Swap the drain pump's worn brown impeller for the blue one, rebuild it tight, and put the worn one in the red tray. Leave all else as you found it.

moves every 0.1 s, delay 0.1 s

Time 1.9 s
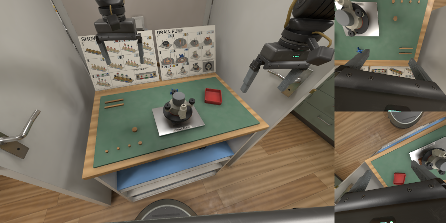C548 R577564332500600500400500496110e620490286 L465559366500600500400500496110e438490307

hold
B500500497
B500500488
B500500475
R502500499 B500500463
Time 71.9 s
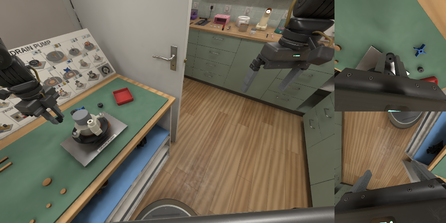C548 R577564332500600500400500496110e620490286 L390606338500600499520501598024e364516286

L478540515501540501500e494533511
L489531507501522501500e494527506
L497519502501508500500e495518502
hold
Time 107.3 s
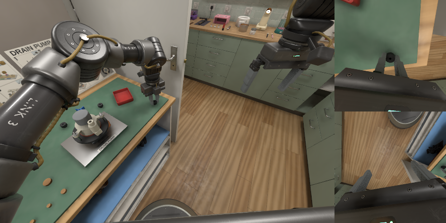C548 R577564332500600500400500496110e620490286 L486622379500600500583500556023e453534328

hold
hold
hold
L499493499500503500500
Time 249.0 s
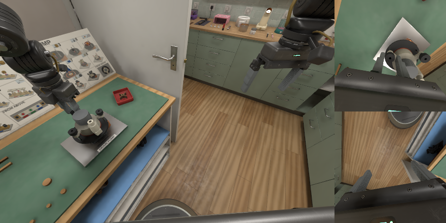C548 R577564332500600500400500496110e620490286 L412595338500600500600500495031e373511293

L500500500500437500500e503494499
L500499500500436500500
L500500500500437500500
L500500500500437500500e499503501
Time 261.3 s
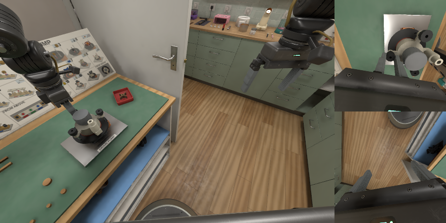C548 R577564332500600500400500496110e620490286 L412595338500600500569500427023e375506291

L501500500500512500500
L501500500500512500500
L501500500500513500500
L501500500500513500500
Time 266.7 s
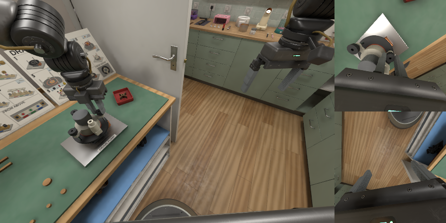C548 R577564332500600500400500496110e620490286 L436595338500600500600500499023e390504303

L500499500500535500500
L500499500500536500500
L500499500500536500500
L500499500500536501500e499503502
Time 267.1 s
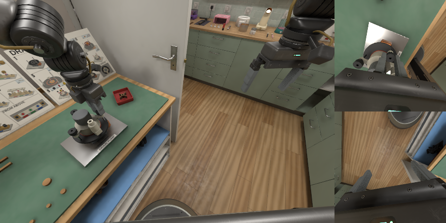C548 R577564332500600500400500496110e620489286 L436595338500600500587500451023e391502302

L500499500500536500500
L500499500500535500500
L500499500500527500500
L500499500500518500500
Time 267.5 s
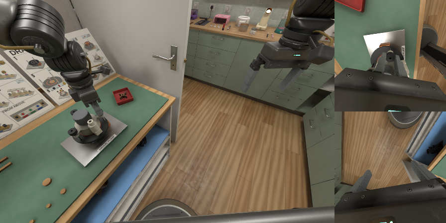C548 R577564332500600500400500496110e620489286 L436595338500600500554500416023e390503302

L500499500500514500500
L500500500500497500500
hold
hold
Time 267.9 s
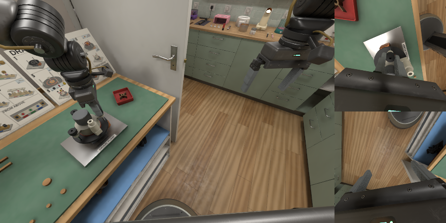C548 R577564332500600500400500496110e620490286 L436595339500600500540500409023e390503302

hold
hold
L500500500500499500510
L500500500500499500508
hold
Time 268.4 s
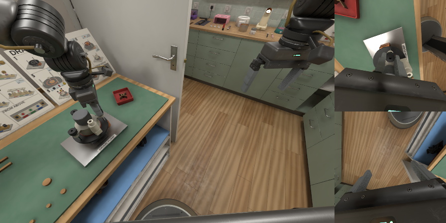C548 R577564332500600500400500496110e620490286 L436595339500600500544500410025e390503302

hold
L500497499
L501487498
L502475497500500500539
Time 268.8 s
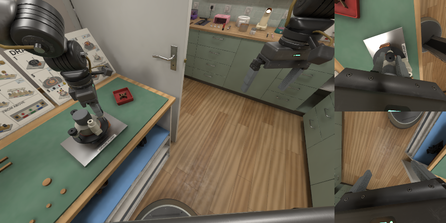C548 R577564332500600500400500496110e620490286 L436594338500600500545500410031e390503302

L504463494
L507457491
L507457491e508475480
L507462492e508477482
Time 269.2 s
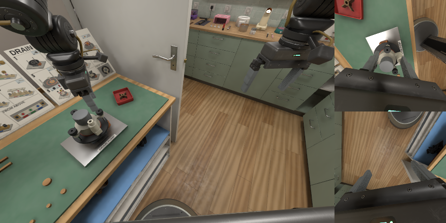C548 R577564332500600500400500496110e620490286 L438579336500600500545500410067e391496297

L504472494
L503483496
L501493498
hold
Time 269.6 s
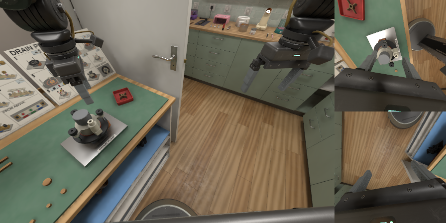C548 R577564332500600500400500496110e620490286 L440569334500600500545500411070e393489291

hold
hold
hold
hold
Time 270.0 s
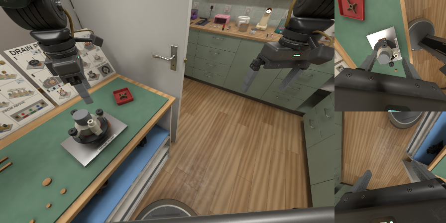C548 R577564332500600500400500496110e620490286 L440568333500600500545500410070e394489291

hold
hold
hold
hold
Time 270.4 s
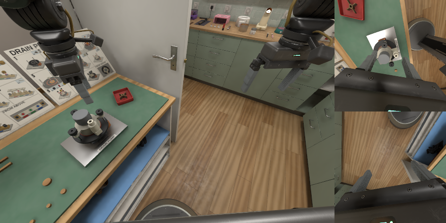C548 R577564332500600500400500496110e620490286 L440569333500600500545500410070e394489291

done
